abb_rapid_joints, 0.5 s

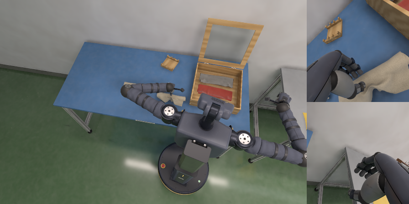R joints 97 89 -98 117 43 -50 59, 546 -448 1080, 33 -8 -94, 92 -21 34, 38, tips 15 20 124, 21 74 125, 3 73 125, -13 74 122, -28 76 109. L joints 93 83 -115 137 44 -65 77, 397 313 936, -12 -2 -99, -98 -17 12, 16, tips 15 -32 124, 21 -62 126, 4 -62 125, -12 -63 122, -28 -64 109. Torso joints 735. Base. Camera -407 87 2341, 42 21 -88, 39 -92 -4
T_ROB_R: MoveAbsJ [97.1,88.9,-98.3,117.2,43.3,-50.1,59.5], vmax, fine, tool0;
T_ROB_R: g_MoveTo 38.3;
T_ROB_R: Set_thumb [15.1,20.0,124.5];
T_ROB_R: Set_index [21.2,73.5,125.4];
T_ROB_R: Set_middle [3.5,73.1,125.1];
T_ROB_R: Set_ring [-12.9,74.2,121.8];
T_ROB_R: Set_little [-27.8,76.1,109.0];
T_ROB_L: MoveAbsJ [92.7,82.9,-114.6,136.8,43.6,-65.0,76.7], vmax, fine, tool0;
T_ROB_L: g_MoveTo 15.6;
T_ROB_L: Set_thumb [14.7,-31.8,123.9];
T_ROB_L: Set_index [21.0,-62.4,125.8];
T_ROB_L: Set_middle [4.0,-62.2,125.2];
T_ROB_L: Set_ring [-12.3,-62.6,121.6];
T_ROB_L: Set_little [-27.8,-64.4,109.4];
Set_torso [734.8];
Set_base [0.0,0.0,0.0];

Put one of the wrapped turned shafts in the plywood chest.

T_ROB_R: MoveAbsJ [96.8,87.8,-98.5,115.9,43.3,-49.9,59.6], vmax, fine, tool0;
T_ROB_R: g_MoveTo 38.6;
T_ROB_R: Set_thumb [15.0,19.9,124.4];
T_ROB_R: Set_index [21.3,73.3,125.2];
T_ROB_R: Set_middle [3.5,72.4,125.4];
T_ROB_R: Set_little [-27.7,76.2,108.9];
T_ROB_L: MoveAbsJ [92.7,81.9,-114.5,135.7,44.2,-64.7,76.5], vmax, fine, tool0;
T_ROB_L: g_MoveTo 15.5;
T_ROB_L: Set_thumb [14.8,-31.5,124.0];
T_ROB_L: Set_index [21.0,-62.3,125.8];
T_ROB_L: Set_middle [4.0,-62.3,125.1];
T_ROB_L: Set_ring [-12.2,-62.6,121.5];
T_ROB_L: Set_little [-27.7,-64.5,109.4];
Set_base [-85.5,0.0,0.0];
